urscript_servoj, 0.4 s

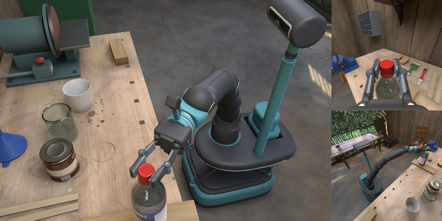R joints -52 30 36 -13 26 12, 578 620 1139, 70 72 -3, 72 -70 0, 34. Torso joints 153. Camera 609 935 1609, -16 -70 -69, -97 24 -1
servoj([-0.9046, 0.5186, 0.6359, -0.2341, 0.4601, 0.2161])
rq_move(165)
set_torso([0.153])

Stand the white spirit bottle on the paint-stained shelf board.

servoj([-0.9049, 0.5189, 0.6372, -0.2348, 0.4604, 0.2167])
rq_move(79)
